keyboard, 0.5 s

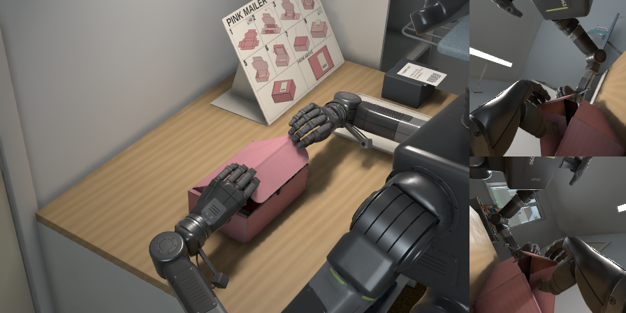R 143 920 1292, -78 30 -55, 11 -80 -59, 52, tips 14 13 125, 21 78 125, 4 80 125, -13 79 121, -28 81 109. L 20 920 1133, 33 31 89, -60 80 -6, 51, tips 14 -14 125, 21 -79 125, 4 -81 126, -12 -79 122, -28 -81 109. Base. Camera 1044, 0 59 81, 100 0 0

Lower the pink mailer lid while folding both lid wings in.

R> d1 f2 s1 i1 j1 x21 thumb 0 9 -1 index 0 -5 0 middle 0 1 1 ring 0 -5 0 little 0 -6 0 L> f1 j1 x17 thumb 0 -8 -1 index 0 3 0 middle 0 -1 -1 ring 0 5 0 little 0 5 0
